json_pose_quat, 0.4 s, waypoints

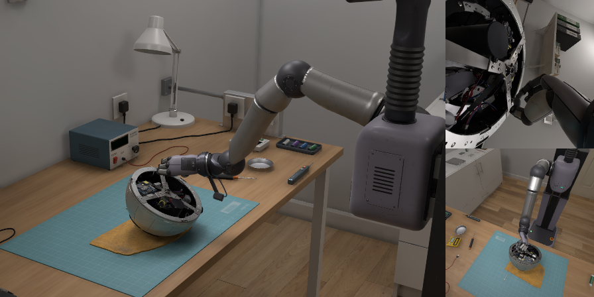R 688 -91 905, 84 -30 -46, 47 83 31, 0, tips 15 32 90, 16 45 92, 5 36 59, -8 35 53. Camera -300 1353 1643, 46 -82 -36, -87 -50 2
{"arm": {"position": [0.688, -0.091, 0.905], "rotation": [0.520, 0.294, 0.802, 0.003], "gripper": 0.000, "thumb": [0.015, 0.032, 0.090], "index": [0.016, 0.045, 0.092], "middle": [0.005, 0.036, 0.059], "ring": [-0.008, 0.035, 0.053]}}

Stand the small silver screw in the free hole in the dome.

{"arm": {"position": [0.691, -0.091, 0.899], "rotation": [0.519, 0.293, 0.803, 0.006], "thumb": [0.015, 0.034, 0.089], "index": [0.016, 0.043, 0.091], "middle": [0.005, 0.036, 0.060]}}
